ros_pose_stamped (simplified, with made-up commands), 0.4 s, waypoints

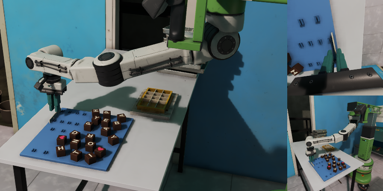R 946 -4 54, 0 0 -100, 100 2 0, 13. Base. Camera 289 1256 811, 20 -87 -45, -97 -24 4
pose: {position: {x: 0.9461, y: -0.0043, z: 0.0543}, orientation: {x: -0.699, y: -0.715, z: 0.001, w: 0.001}}
gripper: {position: 0.0133}
base: {forward: 0.0000, left: 0.0000, turn_left: 0.000}

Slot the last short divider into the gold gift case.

pose: {position: {x: 0.9472, y: -0.0053, z: 0.0295}, orientation: {x: -0.700, y: -0.714, z: 0.001, w: 0.000}}
